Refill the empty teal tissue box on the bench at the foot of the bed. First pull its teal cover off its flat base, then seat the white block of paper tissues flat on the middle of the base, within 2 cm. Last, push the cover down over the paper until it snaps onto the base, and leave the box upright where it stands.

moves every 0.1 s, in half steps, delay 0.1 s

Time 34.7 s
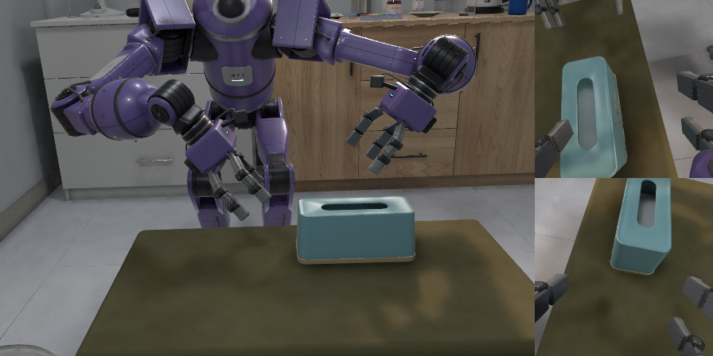C520 R493603496564577498497500400128e390569550 L548590509441580499498500600128e604559590

hold
hold
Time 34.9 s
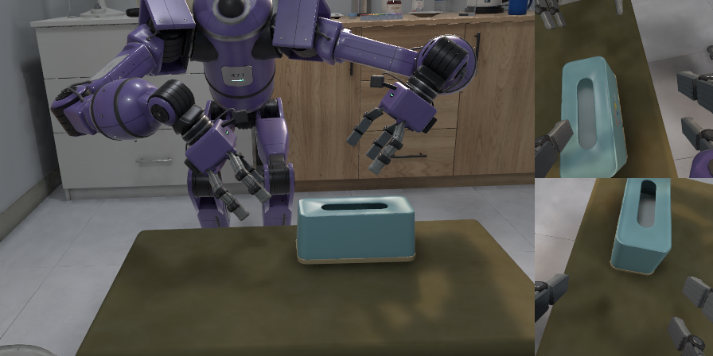C520 R493603496564577498497500400128e390569550 L548591509441580499498500600128e604559590

hold
hold
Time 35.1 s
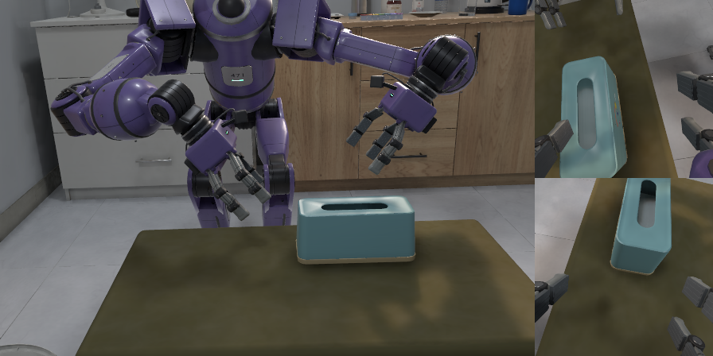C520 R493603496564577498497500400128e390569550 L548591509441580499498500600128e604559590

hold
hold
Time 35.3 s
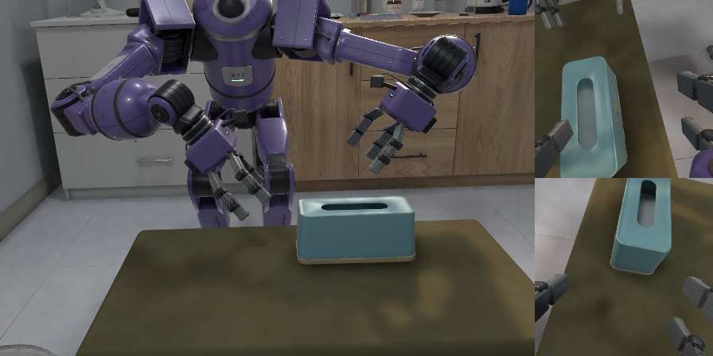C520 R493603496564577498497500400128e390569550 L548591509441580499498500600128e604559590

done
